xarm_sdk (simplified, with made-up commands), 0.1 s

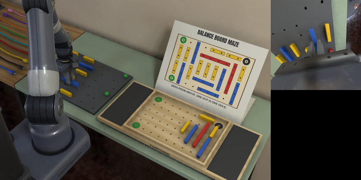R 375 204 58, -1 -1 -100, -100 1 1, 11. Base. Camera -458 -754 1130, 60 42 -68, 56 -83 -2
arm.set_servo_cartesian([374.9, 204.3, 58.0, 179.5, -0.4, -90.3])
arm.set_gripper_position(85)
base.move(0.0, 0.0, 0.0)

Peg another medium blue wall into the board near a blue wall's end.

arm.set_servo_cartesian([373.0, 182.5, 85.4, 179.4, -0.4, -90.3])
arm.set_gripper_position(0)
base.move(-0.2, -0.1, 0.0)
